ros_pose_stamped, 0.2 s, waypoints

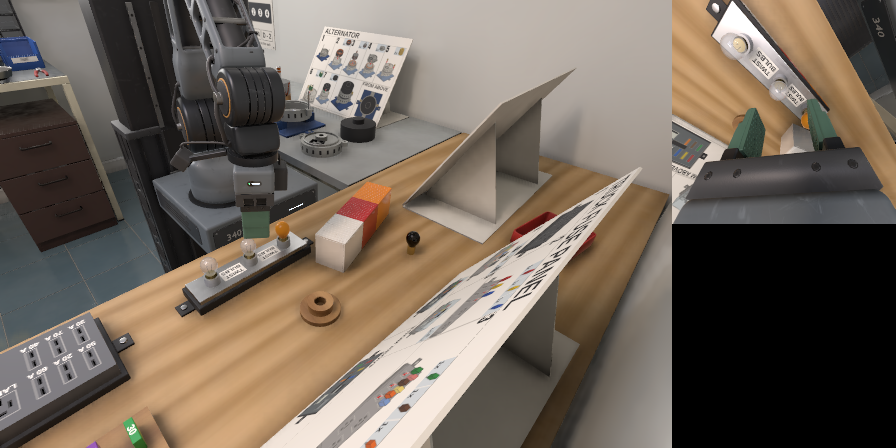R 350 -86 967, -2 -8 -100, -85 52 -3, 54. Base. Camera 765 -315 1283, -58 57 -58, 69 72 2
pose: {position: {x: 0.3500, y: -0.0856, z: 0.9669}, orientation: {x: 0.487, y: -0.872, z: 0.030, w: 0.026}}
gripper: {position: 0.0539}
base: {forward: 0.0000, left: 0.0000, turn_left: 0.000}

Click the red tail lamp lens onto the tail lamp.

pose: {position: {x: 0.3563, y: -0.0575, z: 0.9678}, orientation: {x: 0.543, y: -0.837, z: 0.051, w: 0.048}}
gripper: {position: 0.0799}
